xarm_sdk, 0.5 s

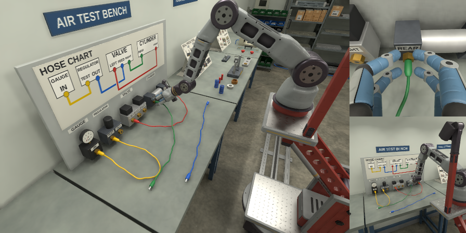R 899 106 929, 79 1 -61, 0 -100 0, 20, tips 18 -19 146, 18 16 145, -18 19 146, -18 -19 146. Camera 334 946 1556, 37 -71 -60, -88 -47 0
arm.set_servo_cartesian([898.5, 106.4, 928.9, -179.6, -52.4, -0.1])
arm.set_gripper_position(132)
arm.move_thumb(18.4, -19.1, 145.9)
arm.move_index(18.4, 16.5, 145.3)
arm.move_middle(-18.4, 19.3, 145.9)
arm.move_ring(-18.4, -19.2, 145.8)

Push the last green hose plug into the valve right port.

arm.set_servo_cartesian([887.1, 108.5, 945.3, -179.9, -51.9, 0.7])
arm.set_gripper_position(206)
arm.move_thumb(18.5, -23.4, 146.3)
arm.move_index(18.4, 23.3, 146.7)
arm.move_middle(-18.4, 24.3, 146.9)
arm.move_ring(-18.4, -23.3, 146.8)
